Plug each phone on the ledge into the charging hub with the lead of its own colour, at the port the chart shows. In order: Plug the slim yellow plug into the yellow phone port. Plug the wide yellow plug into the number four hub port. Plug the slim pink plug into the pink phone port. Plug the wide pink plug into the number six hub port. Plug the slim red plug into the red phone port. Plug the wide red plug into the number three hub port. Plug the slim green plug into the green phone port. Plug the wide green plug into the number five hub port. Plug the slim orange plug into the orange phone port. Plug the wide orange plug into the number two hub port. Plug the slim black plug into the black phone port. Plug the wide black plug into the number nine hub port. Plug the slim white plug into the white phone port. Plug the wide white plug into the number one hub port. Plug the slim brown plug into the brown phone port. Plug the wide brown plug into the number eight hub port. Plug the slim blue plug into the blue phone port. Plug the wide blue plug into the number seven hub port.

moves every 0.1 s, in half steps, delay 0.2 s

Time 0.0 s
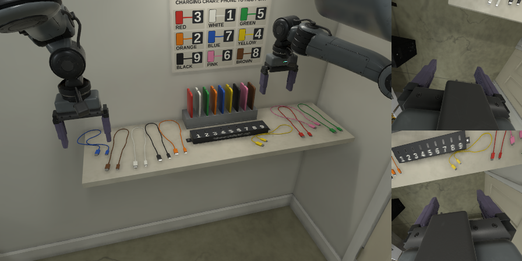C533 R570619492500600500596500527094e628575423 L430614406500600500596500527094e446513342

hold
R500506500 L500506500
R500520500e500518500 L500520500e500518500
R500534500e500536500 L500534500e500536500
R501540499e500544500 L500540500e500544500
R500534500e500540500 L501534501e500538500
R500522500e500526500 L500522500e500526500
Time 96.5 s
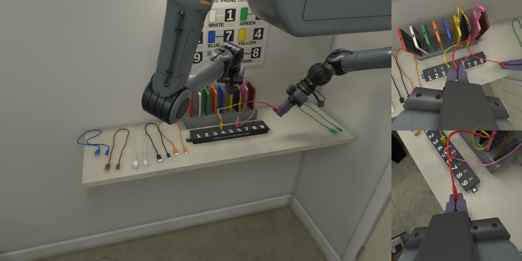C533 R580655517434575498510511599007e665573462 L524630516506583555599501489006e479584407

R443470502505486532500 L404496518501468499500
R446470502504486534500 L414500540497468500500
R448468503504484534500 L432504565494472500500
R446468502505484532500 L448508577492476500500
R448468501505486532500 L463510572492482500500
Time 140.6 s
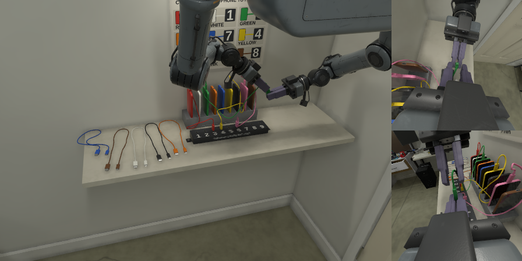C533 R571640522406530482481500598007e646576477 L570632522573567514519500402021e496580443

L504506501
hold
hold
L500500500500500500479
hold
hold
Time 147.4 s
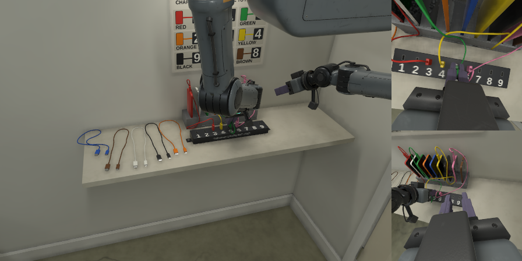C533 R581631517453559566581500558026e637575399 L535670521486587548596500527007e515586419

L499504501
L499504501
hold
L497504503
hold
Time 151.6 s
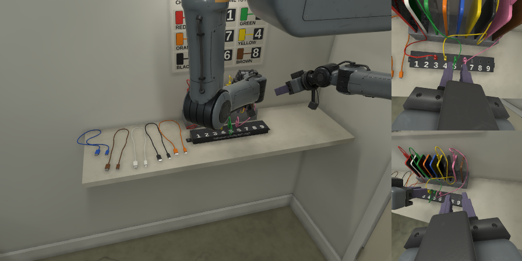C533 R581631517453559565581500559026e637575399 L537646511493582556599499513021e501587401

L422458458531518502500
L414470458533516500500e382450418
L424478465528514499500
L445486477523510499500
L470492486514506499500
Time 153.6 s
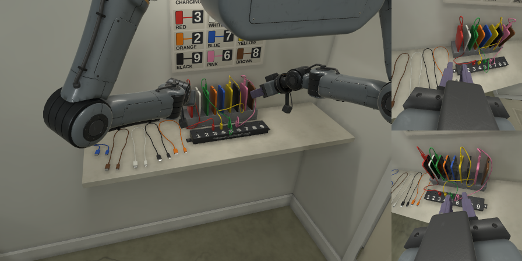C533 R556631510453559565581500559026e613575393 L488631491506559581600500493021e445574370

hold
hold
hold
R485498502497500497495 L500510500493498499500
R466498504491500495500 L499524501486496498500
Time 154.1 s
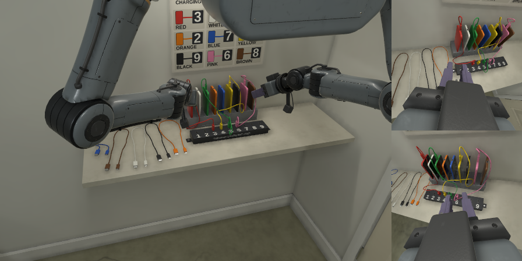C533 R557631510453559565581500559026e614575393 L489631491506559581600500493021e445574371

R438494508487500491500 L497538503477492498500
R421494511483500486500 L499550501469490498500
R413494512478500485500 L496554502465488497500
R414492510478500485500 L497556500462488497500
R432494505484500488500 L500556500463490496500
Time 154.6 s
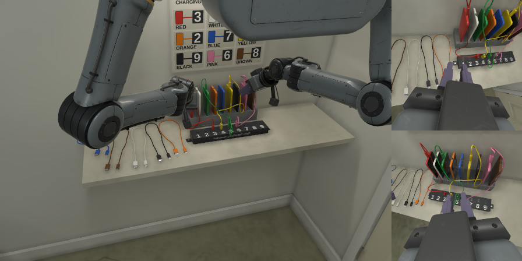C533 R538629513460573555581500559021e600580399 L489643491501578562600497503021e450578376

R458496502490500493500 L500556500465490497500
R482498499496500496500 L500556497463488499500
L500554500463488496500
L500554500463490496500
R500500500 L500554497465490497500
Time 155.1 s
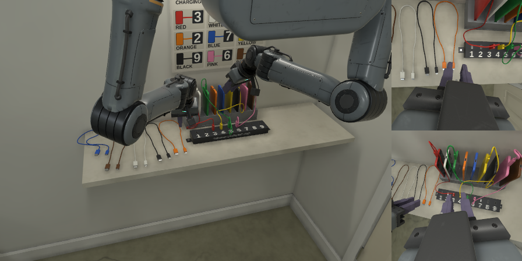C533 R530629513464579550581500559021e594583407 L488657491499594535599496513021e463585388

L499552499465488497500
L499548499465488497500
L503536500473492497500
L501524499482496499500
L500512497492498500500
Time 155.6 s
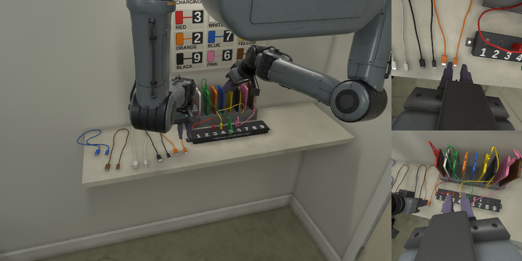C533 R530628513464579550581500559021e594583407 L489671491500600504597499524021e476587404

L499502501497498500500
hold
hold
hold
hold
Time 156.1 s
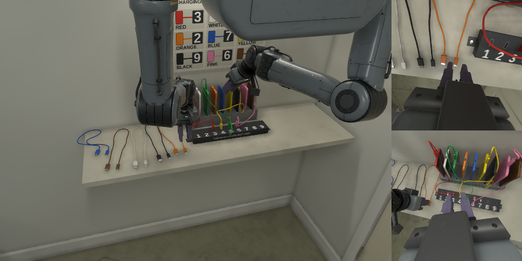C533 R530629513464579550581500559021e594583407 L488672491500600500597500525021e477587406

hold
R501500501
R500500503
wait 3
L501508493
L504518484
L505532474
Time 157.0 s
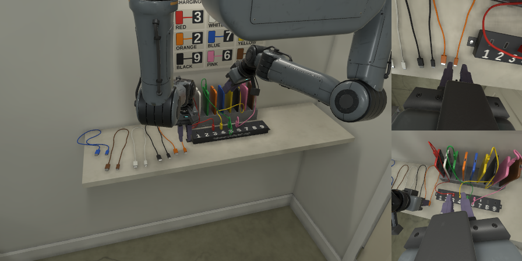C533 R530629513464579550581500559021e594583407 L489673490500600500597500525021e477587406

L506542470
L505540477
L504532490
L500524500
L500518500
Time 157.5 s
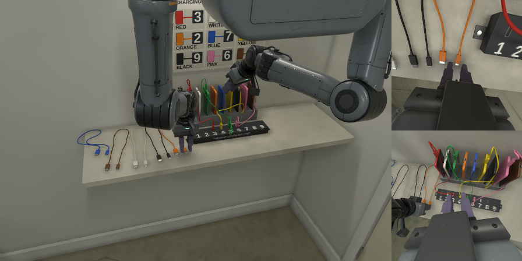C533 R530629513464579550581500559021e594583407 L490683484500600500597500525021e477587405

L500510500500498500500
hold
hold
L500500500500500500479
hold
hold
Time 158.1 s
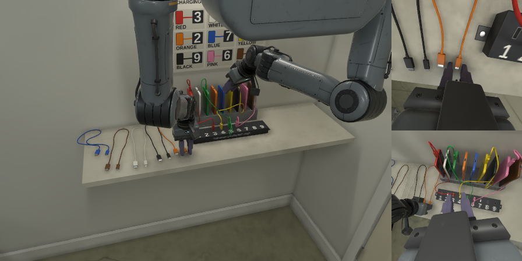C533 R530629513464579550581500559021e594583407 L490685485500600500597500526021e477587406

hold
hold
hold
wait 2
L500482500
L500462500503502500500
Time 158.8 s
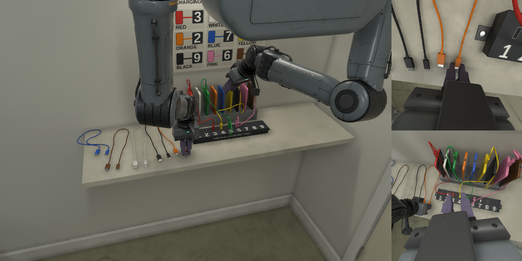C533 R530629513464579550581500559021e594583407 L490685485500600500597500526011e477587406

L499446504511504500500
L499440510521508498500
L499448513528512496500
L501462514532512495500
L499472516535512494500
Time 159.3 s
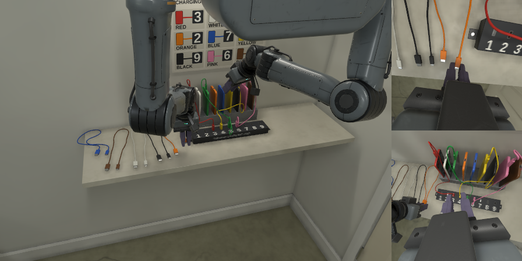C533 R530629513464579550581500559021e594583407 L490672486502599514598495520011e474587395

L499474516535512494500
L501476514534514496500e466488460
L501478514535514497500
L498478514537512496500
L501476514535512494500
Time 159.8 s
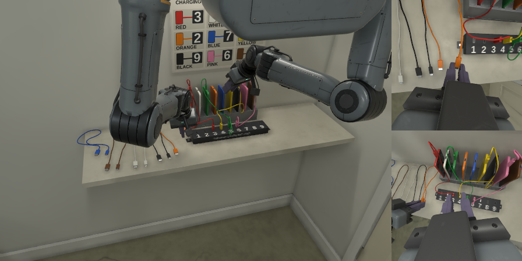C533 R530629513464579550581500559021e594583407 L490664491510587547599487503011e466584383

L501476514534512496500
L500476511534512496500
L500476511535514494500
L500474511535514494500
L499474513534512496500
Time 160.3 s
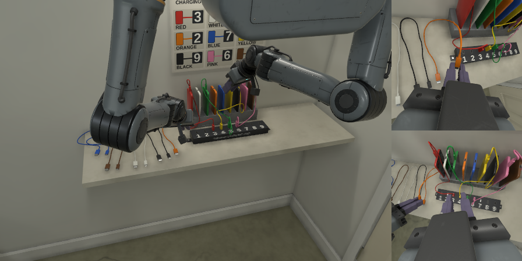C533 R530629513464579550581500559021e594583407 L490658494520570569598484487011e460581376

L500476511534512496500
L502474510535514494500
R499500499 L500474508535514494500
R487498493499496499500 L500474508534512496500
R470496486497488497500 L502472510535512497500
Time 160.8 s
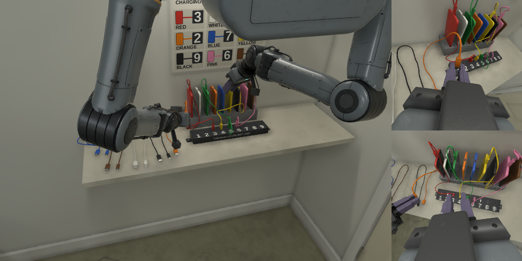C533 R529629513464579550581500559021e594583407 L490651497533543584595487470011e456580375

R442492474496480496500 L502472510534512496500
R421488465493472493500 L502474507534514496500
R411488458493468493500e480510539 L500474506534514496500
R409486459493468493500e475508542 L500474506532512495500
R411488458493468493500e469506545 L500480503525508496500
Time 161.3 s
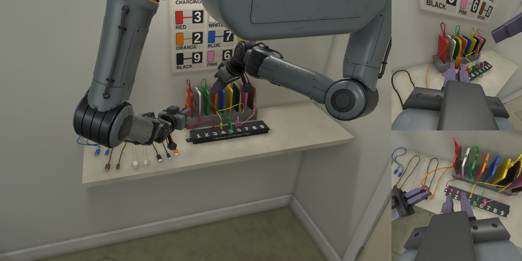C533 R513626506459583538567499574021e591585414 L490643499544513589590495456011e453580380

R417494463494472492500e462504541 L500488503517506499500
R431514477494480495500e461500530 L499494501508504500500
R447532495496488499500e474498525
R470536505e490500523
R485530508e496502519
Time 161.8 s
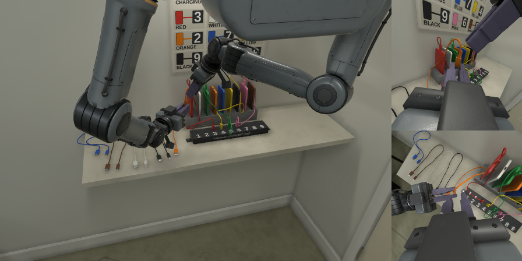C533 R492628498456587524549500587021e583585425 L490640500549500587587501451011e452581385

R489524506500500500500
R492518506
R494510503
hold
hold
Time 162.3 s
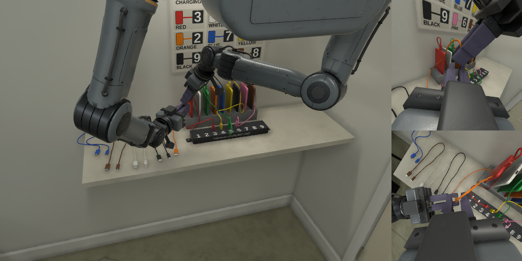C533 R489634500457587524549500587021e582586428 L490640500549500587587500451011e452581384

R500498500500500500479
hold
hold
hold
hold
hold
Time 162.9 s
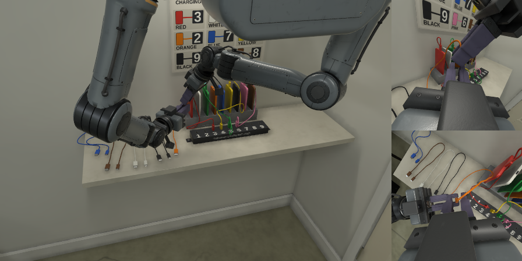C533 R489634500457587524549500587020e582586428 L490640500549500587587500451011e452581384

hold
hold
hold
hold
hold
